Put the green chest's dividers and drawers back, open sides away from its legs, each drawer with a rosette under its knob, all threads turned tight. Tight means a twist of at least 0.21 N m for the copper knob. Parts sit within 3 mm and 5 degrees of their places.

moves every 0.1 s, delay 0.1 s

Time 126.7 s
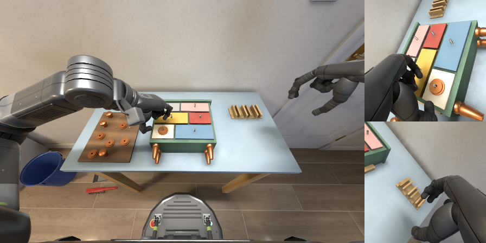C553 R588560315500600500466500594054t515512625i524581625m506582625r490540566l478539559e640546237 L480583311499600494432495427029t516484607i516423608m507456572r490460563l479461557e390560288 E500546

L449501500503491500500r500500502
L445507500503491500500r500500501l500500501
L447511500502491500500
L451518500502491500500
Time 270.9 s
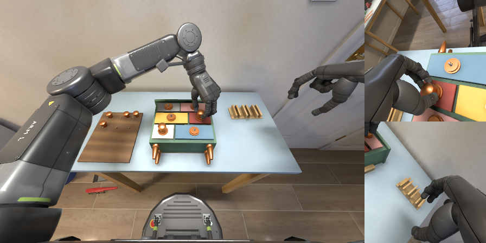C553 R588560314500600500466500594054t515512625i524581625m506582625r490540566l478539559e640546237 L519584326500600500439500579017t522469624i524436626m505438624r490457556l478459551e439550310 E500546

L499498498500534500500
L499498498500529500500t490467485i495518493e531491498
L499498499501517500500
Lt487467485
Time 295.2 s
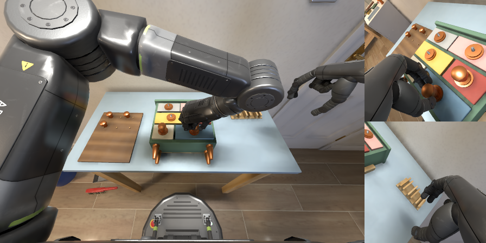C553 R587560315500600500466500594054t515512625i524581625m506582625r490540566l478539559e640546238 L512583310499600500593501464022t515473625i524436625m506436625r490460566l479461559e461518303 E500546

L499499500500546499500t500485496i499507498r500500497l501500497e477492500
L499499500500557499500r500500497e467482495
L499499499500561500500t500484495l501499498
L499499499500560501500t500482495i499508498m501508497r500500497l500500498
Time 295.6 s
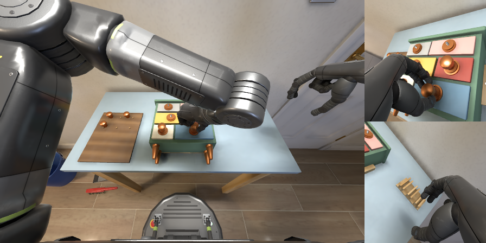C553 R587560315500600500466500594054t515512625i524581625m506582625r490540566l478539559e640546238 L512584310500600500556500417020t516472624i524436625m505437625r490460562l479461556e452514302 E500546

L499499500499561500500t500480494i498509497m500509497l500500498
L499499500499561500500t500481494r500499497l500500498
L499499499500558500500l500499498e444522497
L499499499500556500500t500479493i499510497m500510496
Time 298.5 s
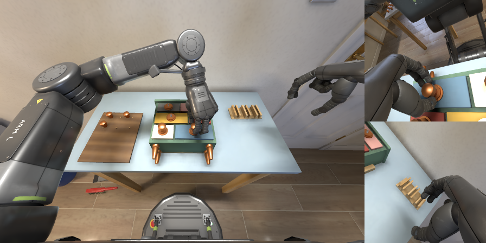C553 R587560315500600500466500594054t515512625i524581625m506582625r490540566l478539559e639546237 L512584310499600501453499588026t515474625i525433625m507433626r490457556l478458551e432547310 E500546

L499498498500443499500t500501500r500501504l501502502
L500498499500446499500i499499500l501503503e465473484
L500498499500449499500r500502507l500501504e474463483
L499498499500454499500r500501505l500501503
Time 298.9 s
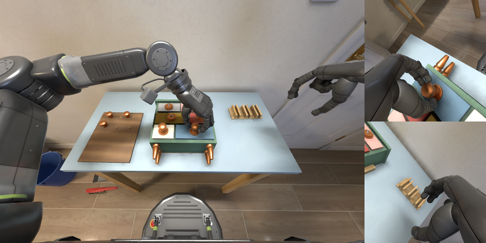C553 R588560315500600500466500594054t515512625i524581625m506582625r490540566l478539559e640546237 L513584310499600500404499528031t515476625i524431625m507430626r490458559l479460553e415540304 E500546

L499498498501458499500m500500499r500500503
L499499498500460499500r500500502l501500502
L499499499500460499500r500500502l501500502
L499500500500459500500e514490503
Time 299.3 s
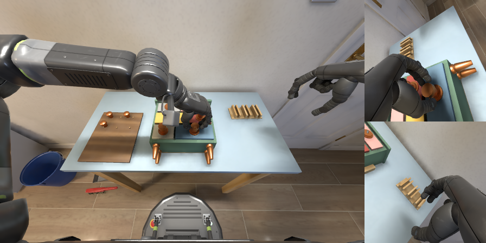C553 R588560315500600500466500594054t515512625i524581625m506582625r490540566l478539559e640546238 L513583310499600500405500468031t515476625i524431625m507431625r490459564l478461556e412525298 E500546

L500499500500457500500r500500501l500500502e523507512
L500499500500451500500
L500499500500445500500
L500498499501442500500
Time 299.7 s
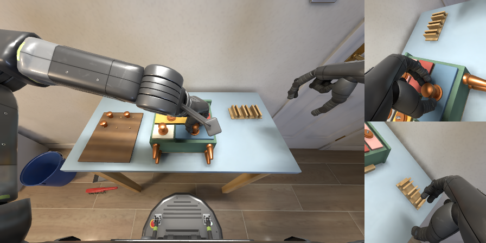C553 R588560315500600500466500594054t515512625i524581625m506582625r490540566l478539559e640546238 L513584310499600499441499419031t515476625i524431625m507430625r490459566l478461559e420523301 E500546

L500499499501441500500e560481503
L499499499501441500500e560482498
L499499499500442500500
L498499499500441501500
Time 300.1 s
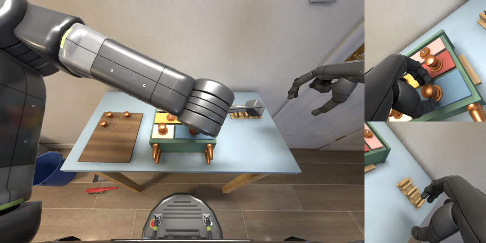C553 R588560315500600500466500594054t515512625i524581625m506582625r490540566l478539559e640546238 L513584310501600501519500402031t515476625i524431625m507430625r490459566l478461559e442515303 E500546

L498499499499442501500
L499499499500442500500
L499499499500450500500
L499499499500471500500
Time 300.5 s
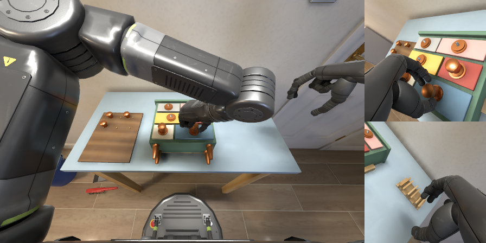C553 R587560315500600500466500594054t515512625i524581625m506582625r490540566l478539559e640546238 L512584310500600500585500447031t515476625i524431625m507430625r490459566l478461559e459517303 E500546

hold
hold
hold
Lt500498500i500502500m500501500
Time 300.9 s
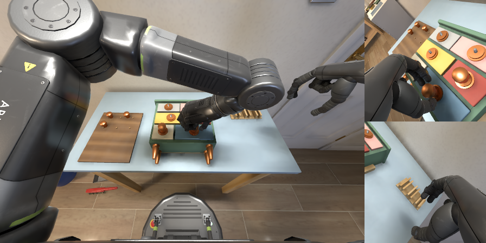C553 R587560315500600500466500594054t515512625i524581625m506582625r490540566l478539559e640546238 L512583310500600500596500471031t515476625i524431625m507430625r490459566l478461559e462519303 E500546

Lt500494500i500505500m500504500
hold
L499500500500501500500t500495500i500505500m500504500
L499500500500504500500t500500499i500503500m500504500
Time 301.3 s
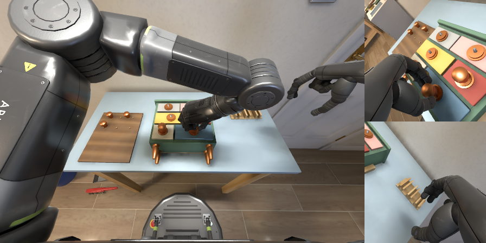C553 R587560315500600500466500594054t515512625i524581625m506582625r490540566l478539559e640546238 L512584310500600500595500470023t515473625i524435626m507434625r490459566l478461559e461519303 E500546

L499500499500508500500t500496499m500501500
L499499499500517500500t501488497i499505499m499503499r500500499l501500499
L499499499500527500500t501480494i499508497m499506497r500500497l501500497
L499499500500542500500t501478493i498510496m499508496
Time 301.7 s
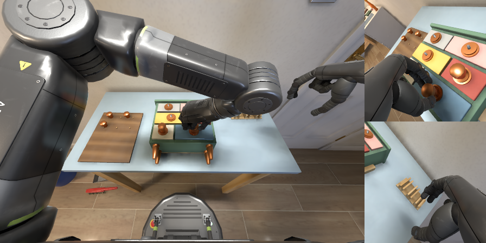C553 R587560315500600500466500594054t515512625i524581625m506582625r490540566l478539559e640546238 L512584310499600500589501454021t516472624i524436626m506435625r490459565l479461558e460518303 E500546

L499499500500554500500i498511497m500509497r500500497l501499497e471483496
L498499500500560500500t501480494i498511497r500500497l501499498e462482494
L498499499500561500500l500499498e451498500
L499500499499562500500m500508497r500500497l500500498
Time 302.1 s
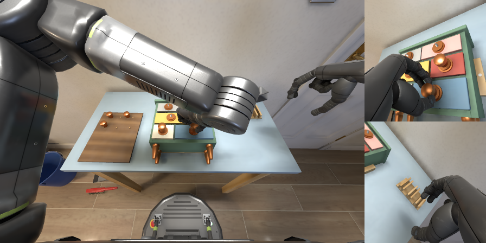C553 R587560315500600500466500594054t515512625i524581625m506582625r490540566l478539559e640546238 L512583310499600500533501406020t515471624i523436626m506436625r490459561l479460555e449513302 E500546

L499500500499561500500
L499499500500558500500r500499497l500499498e441521498
L499500500500557499500
L499500500500552499500e457521493
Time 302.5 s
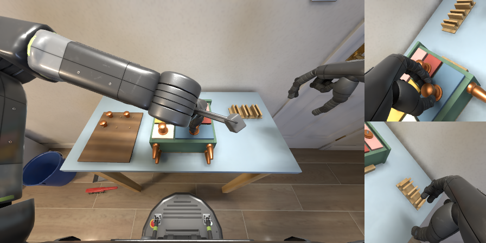C553 R588560314500600500466500594054t515512625i524581625m506582625r490540566l478539559e640546238 L513583310499600500452500412020t516471624i524436626m506436625r490459558l479459552e426520302 E500546

L499499500499548499500r500499498l500499499
L499500500499545500500
L500500500499544500500
L499500500500543500500e495521504
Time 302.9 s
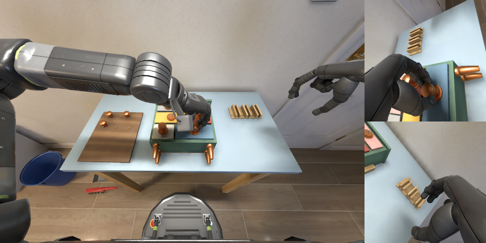C553 R588560314500600500466500594054t515512625i524581625m506582625r490540566l478539559e640546238 L513583310499600500408499462020t516471624i524436626m506436625r490458556l478458551e412528300 E500546

L499500500500543499500
L500500500500547500500
L500500500499550500500t499480494r499499500
L500500500499554501500e535523516
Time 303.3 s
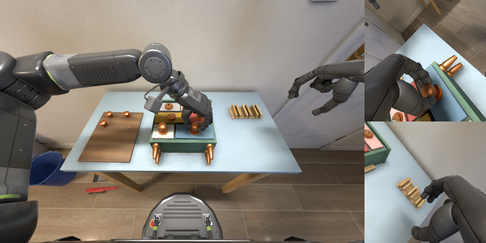C553 R588560315500600500466500594054t515512625i524581625m506582625r490540566l478539559e640546238 L513583310499600501403499524020t516471624i524436626m506436625r490458556l478458551e413539303 E500546

L500500500500558500500
L500500500500562500500e553510514
L499500499500562501500
L500499499500546501500
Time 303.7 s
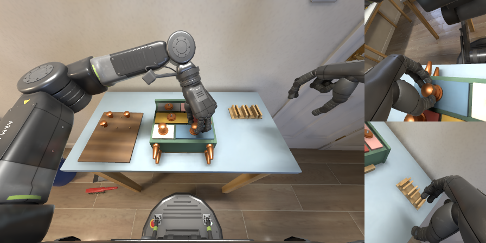C553 R588560315500600500466500594054t515512625i524581625m506582625r490540566l478539559e640546237 L513584310500600500451500587020t516471625i524436626m506436625r489457556l478458551e429547309 E500546

L500499499500522501500
hold
hold
hold
